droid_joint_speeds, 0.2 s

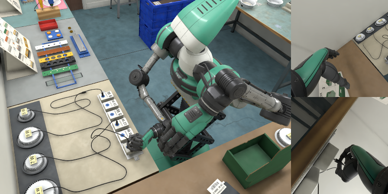R joints 55 -2 -100 86 -42 -89 9, 471 132 79, 86 -50 -2, 50 86 1, 0, tips 17 37 105, 19 56 108, 7 45 63, -10 42 56, -22 42 51. L joints 13 116 29 86 113 -87 8, 425 441 505, 0 0 -100, -100 0 0, 96, tips 15 12 123, 21 -106 124, 4 -106 125, -13 -107 122, -28 -104 102. Torso joints 244. Base. Camera 709 743 1089, -33 -61 -72, -90 43 5

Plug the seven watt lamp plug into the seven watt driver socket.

[-0.22, 0.01, 0.13, -0.09, -0.23, 0.13, -0.04, 0.99, 0.000, 0.000, 0.000, 0.000, 0.000, 0.000, 0.000, 0.000, 0.000, 0.000, 0.000, 0.000, 0.000, 0.000, 0.000, 0.00, 0.01, 0.00, -0.01, 0.00, -0.01, 0.00, 0.00, 0.000, 0.000, 0.000, 0.000, 0.000, 0.000, 0.000, 0.000, 0.000, 0.000, 0.000, 0.000, 0.000, 0.000, 0.000, -0.003, 0.000, 0.000, 0.00]
